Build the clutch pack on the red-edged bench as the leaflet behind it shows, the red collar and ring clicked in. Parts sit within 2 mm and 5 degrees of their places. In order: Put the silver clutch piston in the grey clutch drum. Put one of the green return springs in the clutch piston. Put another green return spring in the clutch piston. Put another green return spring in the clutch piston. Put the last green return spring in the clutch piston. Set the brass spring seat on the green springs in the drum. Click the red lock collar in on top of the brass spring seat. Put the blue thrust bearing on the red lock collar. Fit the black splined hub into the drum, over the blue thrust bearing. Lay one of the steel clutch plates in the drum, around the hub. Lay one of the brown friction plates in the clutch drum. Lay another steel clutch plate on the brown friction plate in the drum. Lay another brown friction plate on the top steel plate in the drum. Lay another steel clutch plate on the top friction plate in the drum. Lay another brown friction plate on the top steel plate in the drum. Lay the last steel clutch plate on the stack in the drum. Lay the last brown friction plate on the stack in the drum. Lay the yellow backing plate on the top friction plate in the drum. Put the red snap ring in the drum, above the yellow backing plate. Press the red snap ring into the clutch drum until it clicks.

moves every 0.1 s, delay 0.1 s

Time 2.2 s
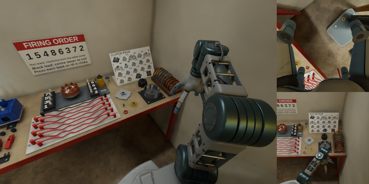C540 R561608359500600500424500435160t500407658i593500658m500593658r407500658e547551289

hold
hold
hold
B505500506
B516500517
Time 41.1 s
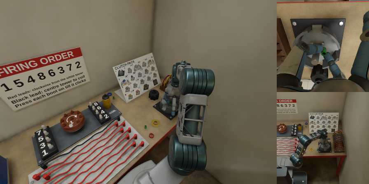C540 R559655406500600506400500509010t500486657i616500644m500515657r384500645e548561336

hold
hold
hold
R501503501499500500500
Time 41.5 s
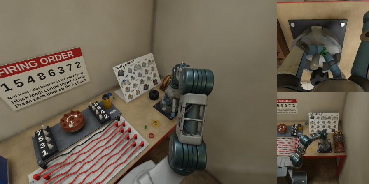C540 R559657406501600506400500509010t500486657i616500644m500515657r384500645e549562337

R503507502497500501500
R502509502
R500510502
R499510500
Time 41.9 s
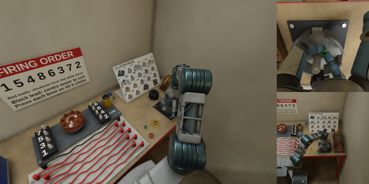C540 R559660407500600503400499509010t500486657i616500644m500515657r384500645e549564340

R500509500
R500506500
hold
hold
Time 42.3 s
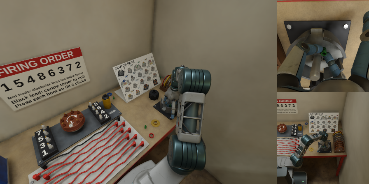C540 R559664407500600503400499509010t500486657i616500644m500515657r384500645e549565341

hold
Rt500501500
Rm500499500
Rt500499500m500501500
Rt500497500m500503500
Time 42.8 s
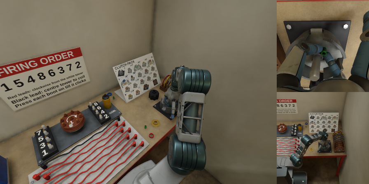C540 R559664407500600503400499509011t500486658i616500644m500515657r384500645e549565341

Rt500496500m500504500
hold
Rt500497500i504500497m500502500r496500497
Ri505500496r494500495
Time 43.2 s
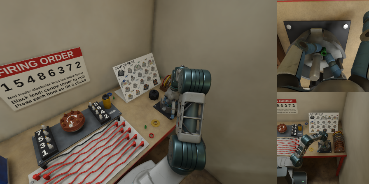C540 R559664407500600503400499509018t500482658i616500644m500519658r384500645e549565341

R500498500i507500495r494500495
R500487500r495500496
R500475500t500498500i504500497m500501500
R499462499r498500498
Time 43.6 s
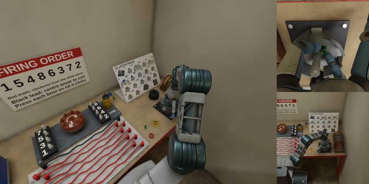C540 R559660407500600503400499509020t500481658i623500639m500520657r378500640e549564341

R496456497
R485460488499497500500m500501500
R473471478499495500500
R464486470499494500500e490488470
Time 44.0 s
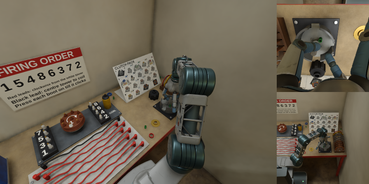C540 R555643404500600503400499507023t500479658i624500638m500521657r376500639e547559334

R460497467499494500500e491490470
R460503466499494500500e492491473
R459505466498495500500e492492476
R459508466498495500500e493494478
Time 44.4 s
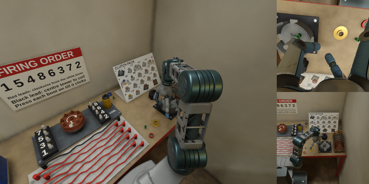C540 R538642390500600503400500498023t500479658i624500638m500521657r376500639e542554321

R459510466498494500500e494496481
R460512467499494500500
R462515468499494500500
R467522472499494501500
